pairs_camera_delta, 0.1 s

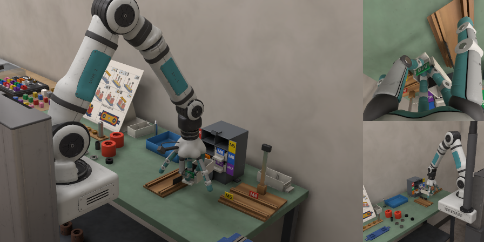R 29 185 1569, 1 90 43, 57 -36 74, 4, tips 0 -12 145, 97 -32 141, 5 7 148, -5 7 147, -99 -32 141. Base. Camera 852, 4 -92 -38

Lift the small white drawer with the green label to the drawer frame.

position x=-15 y=-31 z=+18 rotation rx=+2.0 ry=+10.1 rz=+3.2 grip=+10 thumb thumb_x=+0 thumb_y=+23 thumb_z=-15 index index_x=-4 index_y=+1 index_z=+2 middle middle_x=-14 middle_y=-21 middle_z=-18 ring ring_x=+14 ring_y=-21 ring_z=-18 little little_x=+4 little_y=+1 little_z=+2
